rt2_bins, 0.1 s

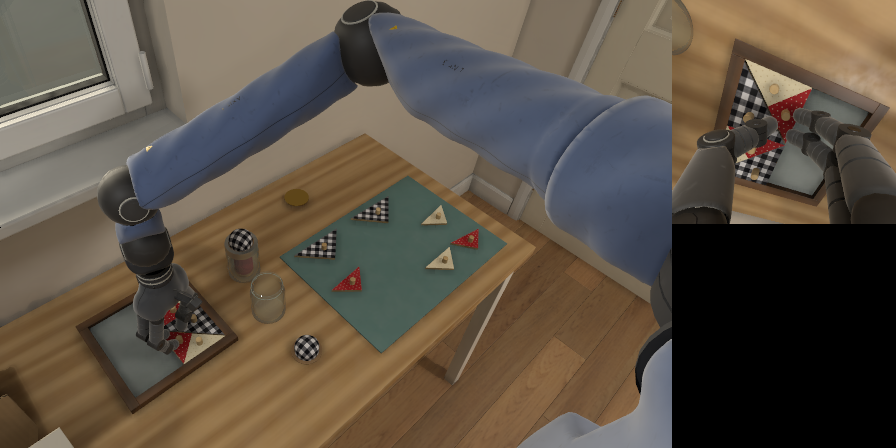R 756 -235 809, 0 1 -100, 0 100 1, 15, tips 0 -20 177, 15 21 179, -15 14 177. Camera 266 100 1691, 29 -63 -72, -88 -47 6

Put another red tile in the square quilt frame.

0 125 121 144 128 128 133 223 128 129 128 128 126 128 128 128 128
